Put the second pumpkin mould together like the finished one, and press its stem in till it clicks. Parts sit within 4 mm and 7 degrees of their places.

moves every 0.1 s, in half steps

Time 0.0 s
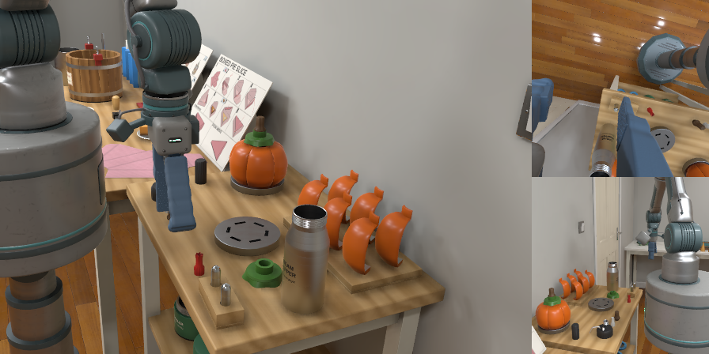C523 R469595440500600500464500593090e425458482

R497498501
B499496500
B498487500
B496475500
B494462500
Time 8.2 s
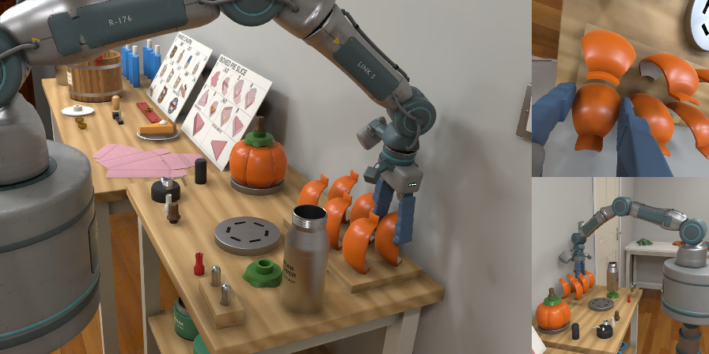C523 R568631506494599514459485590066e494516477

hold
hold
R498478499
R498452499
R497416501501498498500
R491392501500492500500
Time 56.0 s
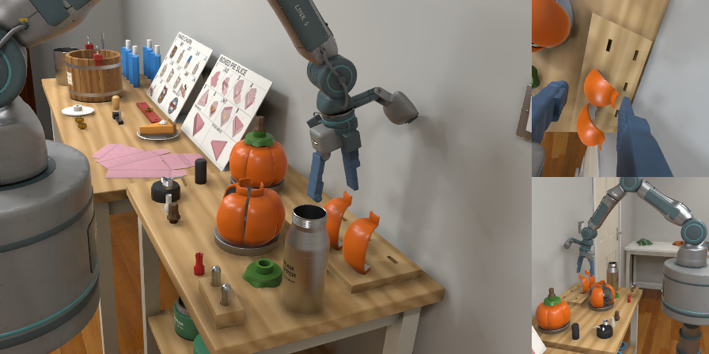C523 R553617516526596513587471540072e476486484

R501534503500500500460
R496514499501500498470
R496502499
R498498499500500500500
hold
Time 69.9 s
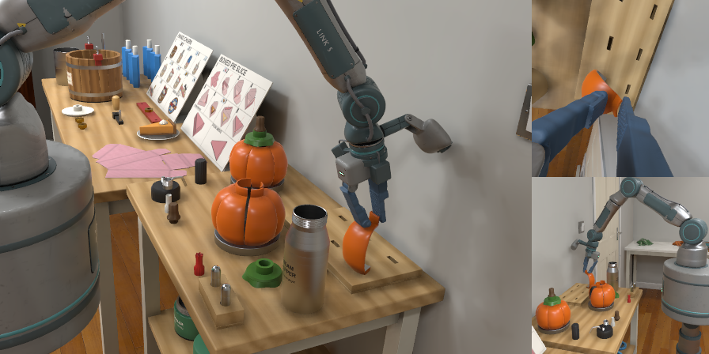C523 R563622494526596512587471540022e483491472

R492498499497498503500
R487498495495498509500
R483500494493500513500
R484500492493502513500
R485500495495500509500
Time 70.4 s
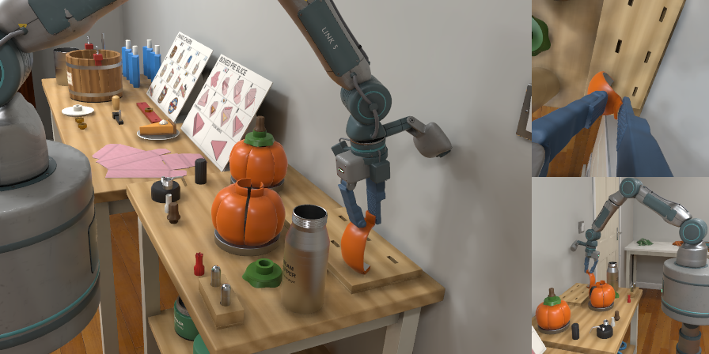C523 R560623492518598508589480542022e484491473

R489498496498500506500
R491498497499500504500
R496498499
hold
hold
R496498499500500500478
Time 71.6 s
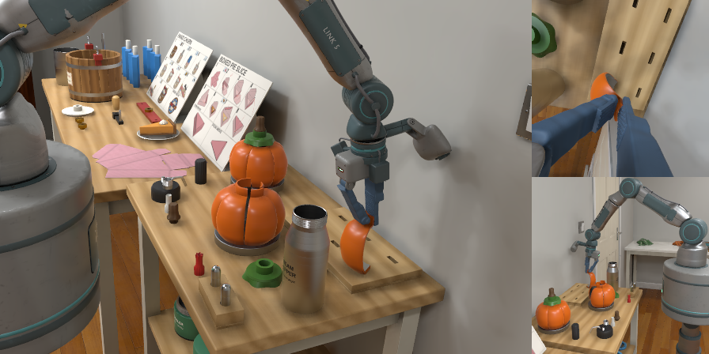C523 R559623492516599507589483542007e484492473

hold
R497474501
R496446501
R496408501501498498500
R489390502500490500500
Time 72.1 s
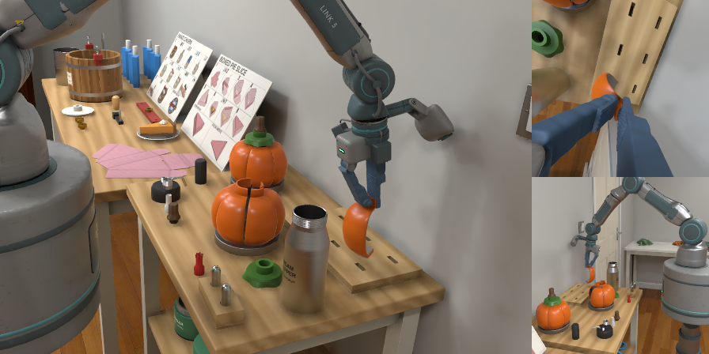C523 R559611492516598508588482543007e480486472

R470394508499458502500
R448416516499424504500
R436442520499406504500
R431464520497400503500
R429478520497398503500
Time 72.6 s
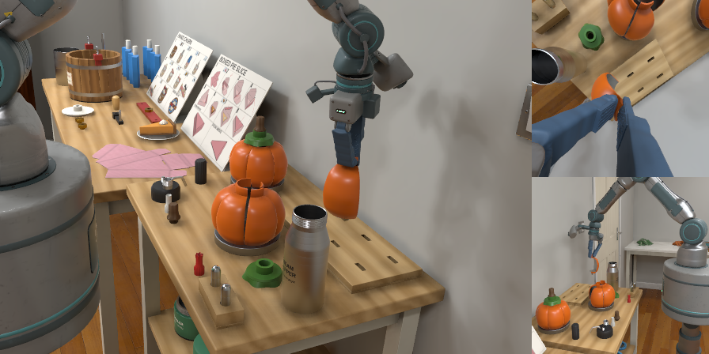C523 R545594496507599513538485591007e469472470

R429484520497398503500
R433486521495400502500
R436486524496400501500
R441486530496400501500
R444486533496398501500
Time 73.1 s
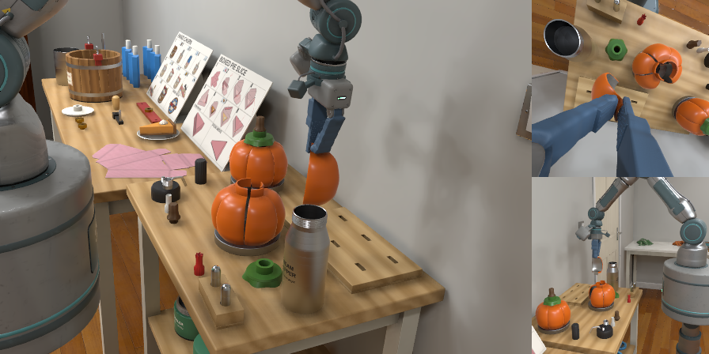C523 R529591502496599509451490587007e462467473

R446486538496398499500
R449486542497400497500
R454486547497400497500
R459486551499400497500
R463486557499400496500
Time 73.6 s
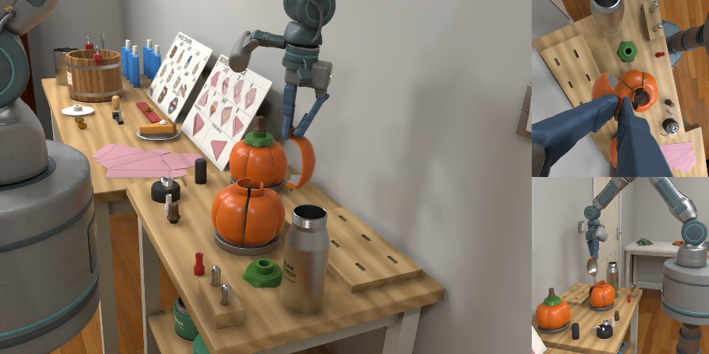C523 R517588514494600501401494514007e456464481

R464486560499400496500
R465490562501400496500
R465496562503400497500
R466512560503400497500
R468532555504408495500
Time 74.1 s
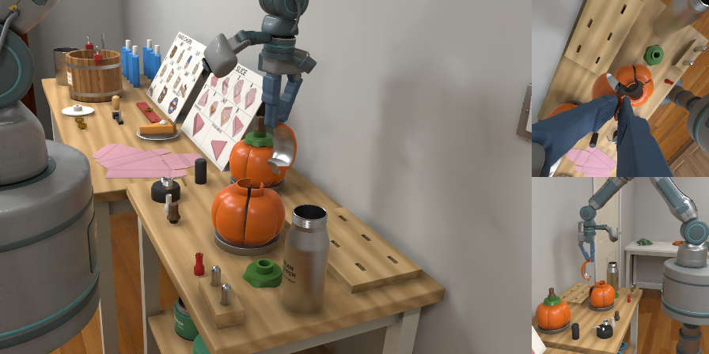C523 R509589531498600498428497430007e450464489

R475570529503440497500
R482600502503474499500
R482608479500494500500
R480592472
R481562474
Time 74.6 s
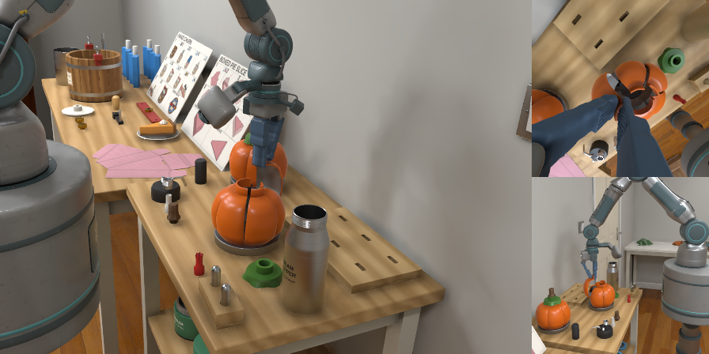C523 R504613530499600499443498418007e457473497

R486538480
R493518489
hold
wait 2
R499496497
hold
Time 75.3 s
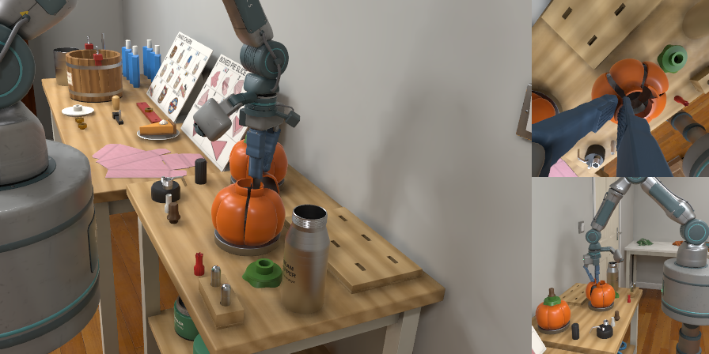C523 R503617529499600499443498418007e459475498

hold
hold
hold
hold
R499496496
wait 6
R499498497503498499500
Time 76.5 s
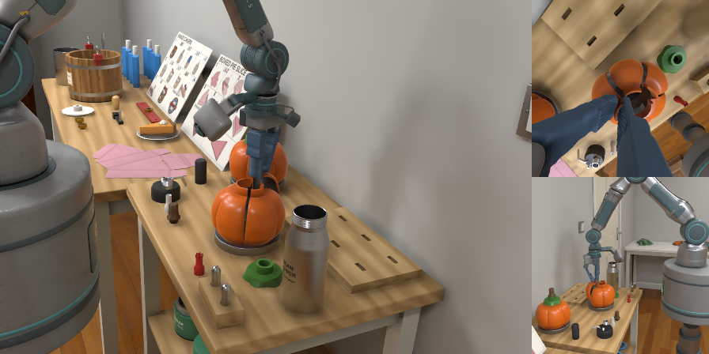C523 R503617528499600499443498418007e459475497

R496498492
R493498489504498499500
R493498489504498501500
R494500492
R498502495
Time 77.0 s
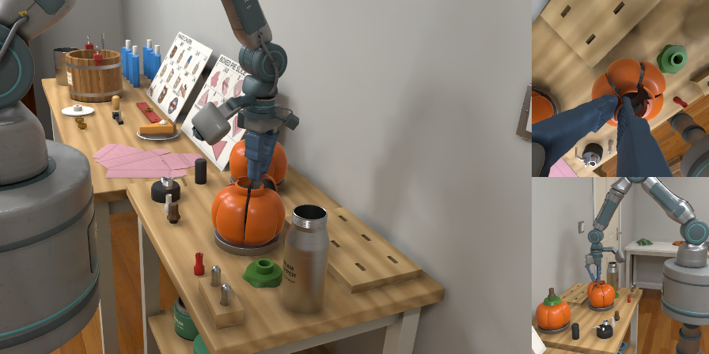C523 R502618527499600501444500417007e460474496

R499504497
R499502497
R499500497
R499500497
R499502497
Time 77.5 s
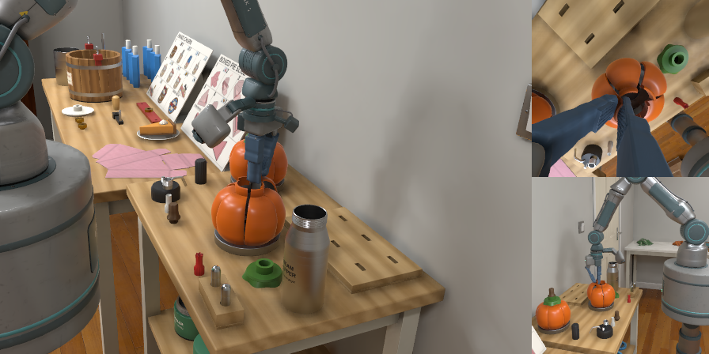C523 R502619526499600501445500417007e460475496

hold
hold
R498498499
hold
hold
hold
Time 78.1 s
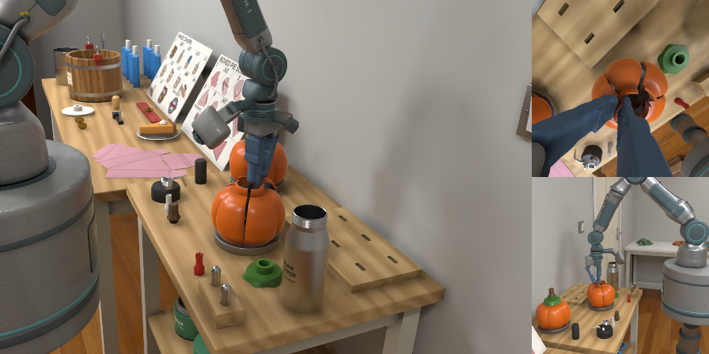C523 R502620527499600501445500417007e460475497

hold
R500496500
R501496503
R502498505
R503498503
R502498501
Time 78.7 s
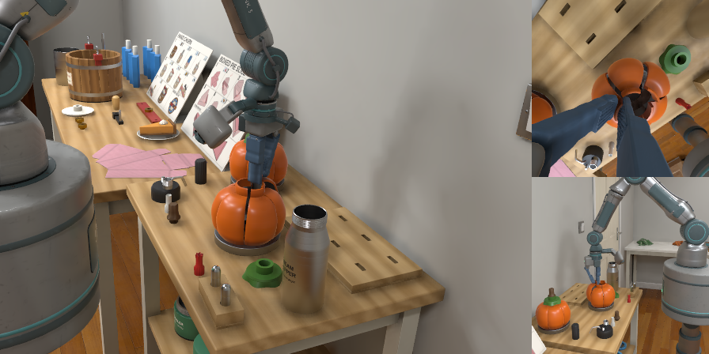C523 R503620528499600501445500417007e461476497

R499500497
R496500494501500498500
R496500494
R497500497
R499504497
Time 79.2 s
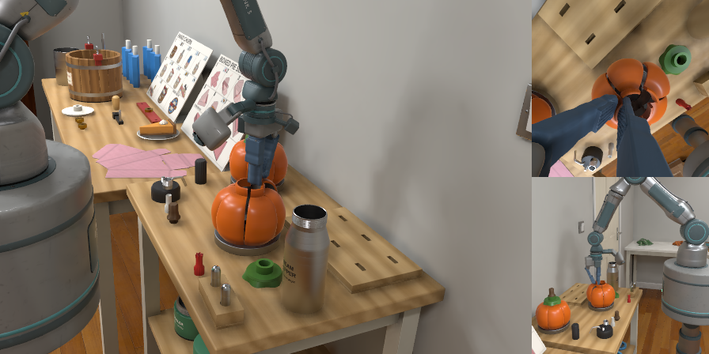C523 R502621527499600501445500417007e461476497

R501506498
R499508497
R499510497
R498510499
R500508500
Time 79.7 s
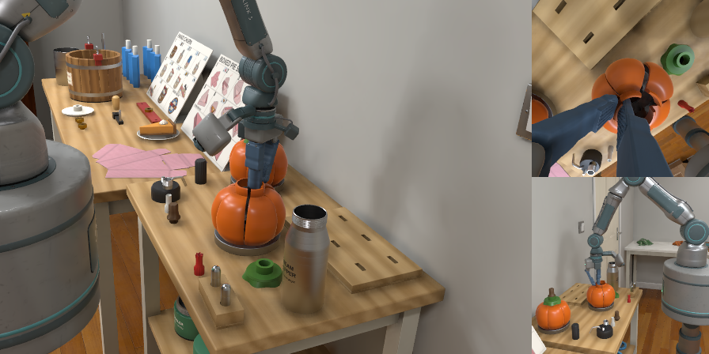C523 R503624527499600501445500417007e462478498

R499508497
R499504497
hold
hold
R498498499
hold
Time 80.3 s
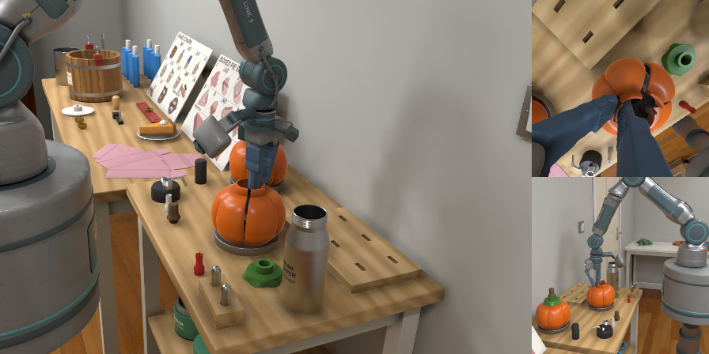C523 R503624527499600501444500417007e463479498

hold
R499498497
R499496497
hold
hold
hold
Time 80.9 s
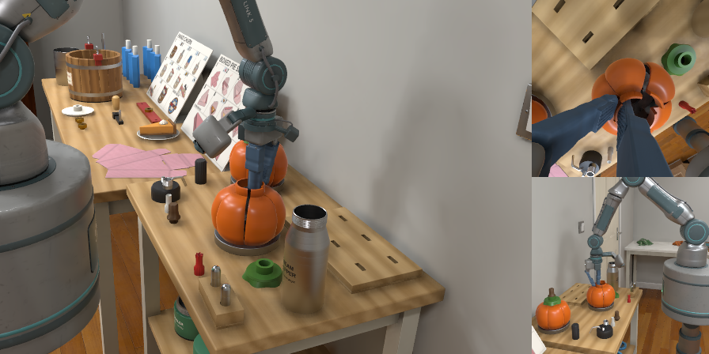C523 R503624527499600501445500417007e463479498

R498498499500500500540
R498500499500500500540
R499500497502500501540
R499500497502500501529
R499502497
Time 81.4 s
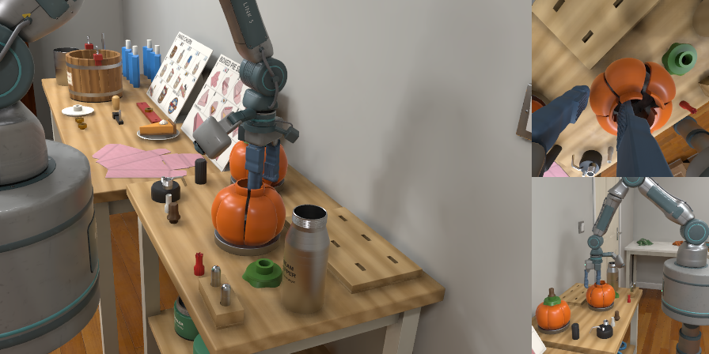C523 R503625527499600501445500417049e463479498

hold
R497492497
R497472497
R497448490501502498500
R499426474500518500500
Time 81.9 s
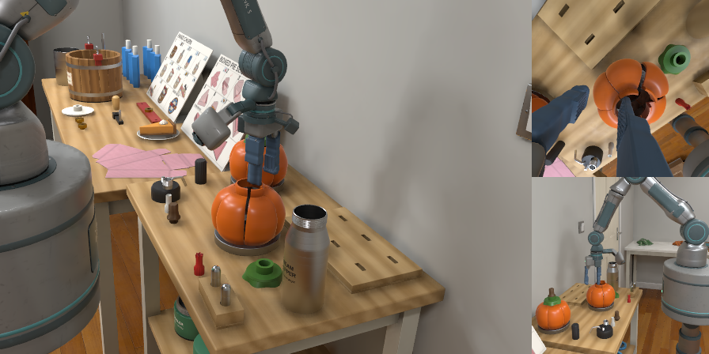C523 R502618526500600502443501418049e461475496

R498424451500538500500
R501462418498564499500
R500510392498584499500
R501540382497596501500
R501550384497594501500
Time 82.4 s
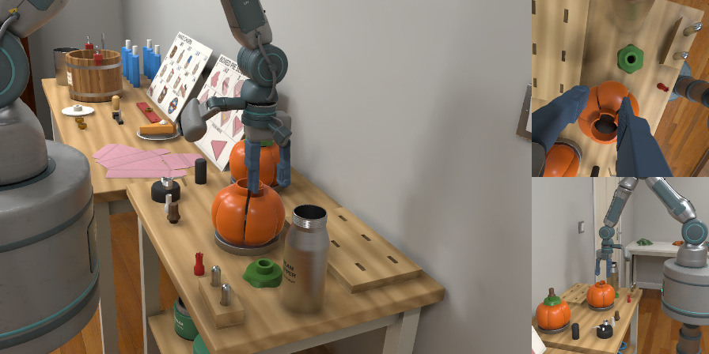C523 R503616502500600501404500471049e460468484

R499566396498584499500
R496582414498568499500
R496590444498544499500
R498588470498522499500
R498568489498508499500
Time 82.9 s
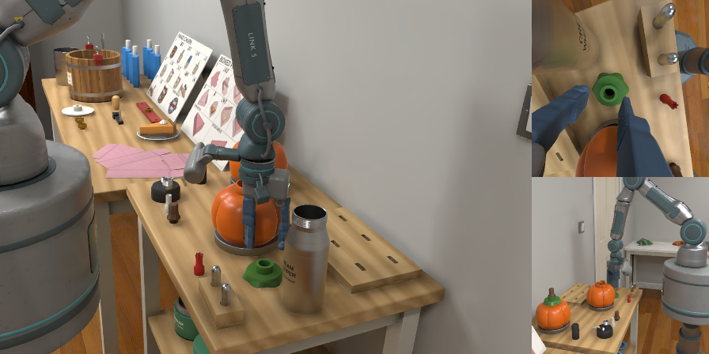C523 R503638486500600500401500515049e475481478

R497544497
R497520501
hold
hold
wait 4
R497498501
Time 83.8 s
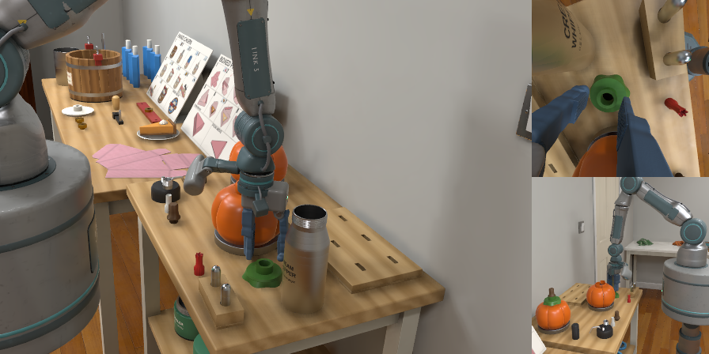C523 R503642486500600500401500516049e479486479

hold
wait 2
R498500499
R499504502
R501506503
R501508503
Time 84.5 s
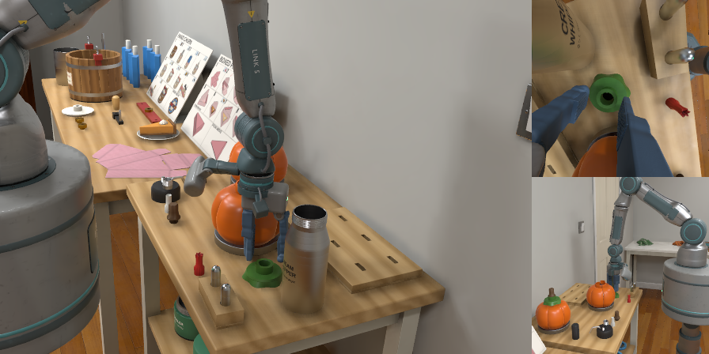C523 R503643487500600500401500516049e479487480

R501508503
R500508500
R498508499
R498508499
R498510499
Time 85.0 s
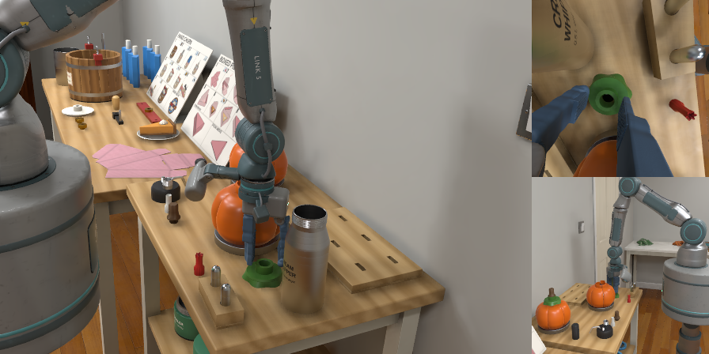C523 R503646487500600499401500516049e481490480

R498510499
R500508500
R500504500
R501504498
R501504498
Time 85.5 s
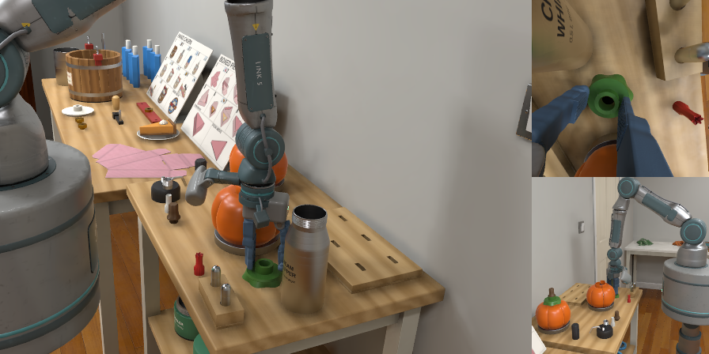C523 R504648487500600500401500516049e482492480

R501502498
R500500500
hold
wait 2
R498496499500500500460
R498498499500500500460
